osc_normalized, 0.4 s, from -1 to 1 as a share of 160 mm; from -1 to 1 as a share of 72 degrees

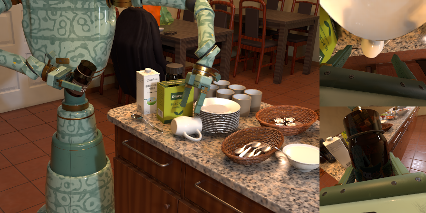R 344 137 1059, 15 96 -23, 99 -16 -1, 73. L 387 542 1006, 29 -26 -92, 88 46 15, 100. Camera 1774 534 1533, -93 -7 -36, -8 100 2

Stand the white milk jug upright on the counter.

[0.000, 0.000, 0.000, 0.000, 0.000, 0.000, -0.14, 0.073, -0.084, -0.271, 0.000, 0.000, 0.000, -0.83]
